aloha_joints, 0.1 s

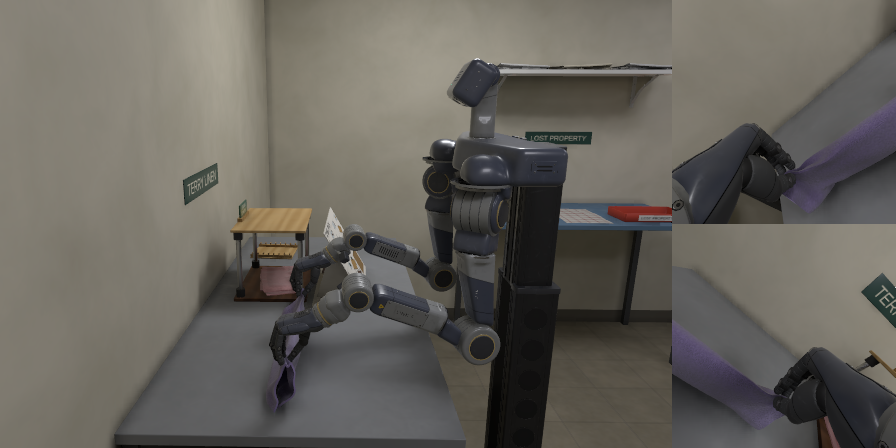R joints 26 3 -35 109 -4 -59 5, 510 -156 931, 28 -1 -96, 96 7 28, 1, tips 14 34 125, 20 50 126, 4 51 126, -13 47 122, -28 49 109. L joints 54 5 -45 108 14 -59 -13, 513 239 930, 28 0 -96, -96 7 -28, 2, tips 14 -33 125, 22 -50 125, 4 -50 126, -13 -47 121, -27 -49 109. Torso joints 650. Base. Camera 376 1294 1508, 2 -97 -24, -100 -2 0
[0.934, 0.081, -0.780, 1.886, 0.238, -1.024, -0.231, 0.02, 0.014, -0.033, 0.125, 0.022, -0.050, 0.125, 0.004, -0.050, 0.126, -0.013, -0.047, 0.121, -0.027, -0.049, 0.109, 0.458, 0.054, -0.604, 1.905, -0.073, -1.028, 0.092, 0.01, 0.014, 0.034, 0.125, 0.020, 0.050, 0.126, 0.004, 0.051, 0.126, -0.013, 0.047, 0.122, -0.028, 0.049, 0.109, 0.650, 0.000, 0.000, 0.000]

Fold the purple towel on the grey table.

[0.974, -0.043, -0.746, 1.904, 0.241, -1.003, -0.358, 0.00, 0.017, -0.054, 0.117, 0.020, -0.038, 0.121, 0.005, -0.044, 0.123, -0.013, -0.047, 0.121, -0.027, -0.049, 0.109, 0.476, -0.059, -0.584, 1.923, -0.081, -0.970, 0.032, 0.00, 0.017, 0.056, 0.117, 0.019, 0.036, 0.120, 0.005, 0.045, 0.123, -0.013, 0.047, 0.122, -0.028, 0.050, 0.109, 0.650, 0.000, 0.000, 0.000]
